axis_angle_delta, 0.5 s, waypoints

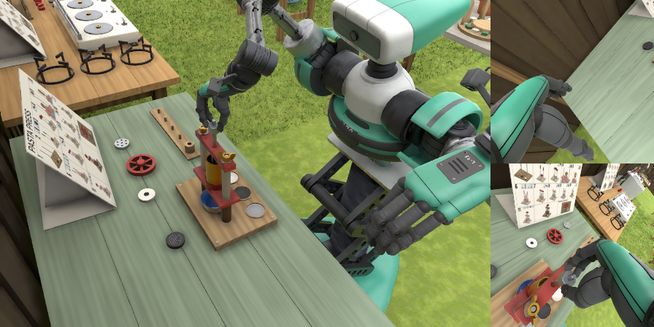R 510 -91 1062, 0 1 -100, 33 -94 -1, 19, tips 15 29 124, 23 63 126, 5 62 124, -10 43 56, -22 42 51. L 458 398 1185, 0 0 -100, -95 30 0, 96, tips 15 12 123, 21 -106 124, 4 -106 125, -13 -107 122, -28 -104 102. Base. Camera 836 561 1592, -40 -63 -67, -86 51 3

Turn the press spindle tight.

right position: 0.0 0.1 0.0; rotation: -0.02 0.01 -1.00 24.5; gripper: 0.4; thumb: 0.6 3.3 -1.4; index: -0.3 -2.0 -0.7; middle: 0.0 -1.4 -0.7; ring: 0.0 -0.1 0.0; little: 0.1 0.0 0.1
left position: 0.1 0.0 0.0
